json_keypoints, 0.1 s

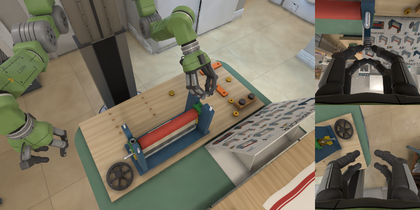R 516 -357 263, 0 1 -100, -20 -98 -1, 33, tips 18 -25 147, 18 24 146, -18 24 147, -18 -24 146. L 583 166 257, 71 0 -70, -1 100 -1, 16, tips 19 16 146, 18 -17 146, -18 -6 144, -18 6 144. Base. Camera 851 -181 800, -48 26 -83, 51 86 -3
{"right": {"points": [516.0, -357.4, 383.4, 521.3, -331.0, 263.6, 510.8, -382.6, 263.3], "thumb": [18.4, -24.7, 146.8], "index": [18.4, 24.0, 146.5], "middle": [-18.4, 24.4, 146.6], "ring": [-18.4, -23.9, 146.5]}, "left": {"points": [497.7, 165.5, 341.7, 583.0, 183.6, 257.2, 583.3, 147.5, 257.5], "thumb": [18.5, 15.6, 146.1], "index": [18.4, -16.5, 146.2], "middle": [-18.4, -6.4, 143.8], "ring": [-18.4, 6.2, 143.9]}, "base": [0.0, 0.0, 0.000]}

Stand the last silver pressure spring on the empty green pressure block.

{"right": {"points": [516.5, -357.5, 383.2, 521.6, -331.2, 263.3, 511.2, -382.6, 263.1], "thumb": [18.4, -24.3, 147.0], "index": [18.4, 24.3, 146.5], "middle": [-18.4, 24.7, 146.7], "ring": [-18.4, -24.2, 146.5]}, "left": {"points": [498.4, 164.8, 338.0, 583.6, 175.7, 253.6, 583.9, 154.3, 253.8], "thumb": [18.5, 6.2, 142.6], "index": [18.4, -3.6, 140.8], "middle": [-18.4, -1.5, 141.8], "ring": [-18.4, 1.5, 142.1]}, "base": [0.1, 0.0, 0.000]}
